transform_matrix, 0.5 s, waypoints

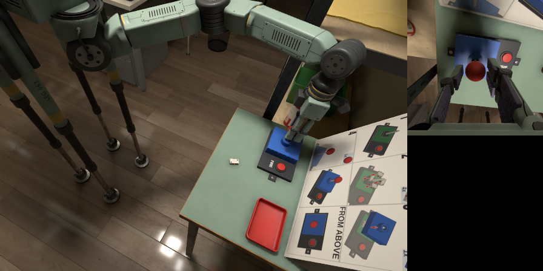R 834 165 112, 0 -1 -100, 21 -98 1, 42. Base. Camera 757 -349 617, -23 55 -80, 87 49 8
matrix: 0.977 0.213 -0.001 0.834 0.213 -0.977 -0.006 0.165 -0.002 0.006 -1.000 0.112; gripper: 0.042
base: 0.000 0.000 0.000

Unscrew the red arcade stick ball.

matrix: 0.548 -0.836 0.002 0.834 -0.836 -0.548 -0.002 0.165 0.003 -0.001 -1.000 0.112
base: 0.000 0.001 0.000
